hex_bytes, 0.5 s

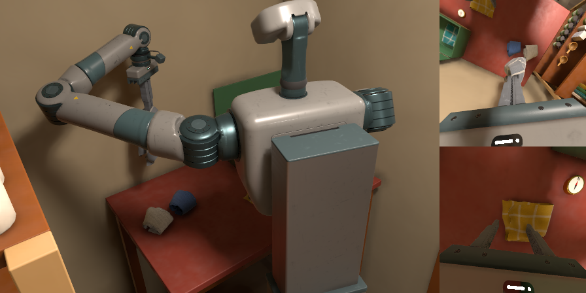R 91 933 1225, 2 100 1, 83 -3 56, 77. L -294 558 1264, -2 100 3, -36 2 -93, 2. Base. Camera 980, -4 50 86, 100 7 0

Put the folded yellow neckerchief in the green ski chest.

7FC7EC92F80080080066F800800800800800800F47800800800
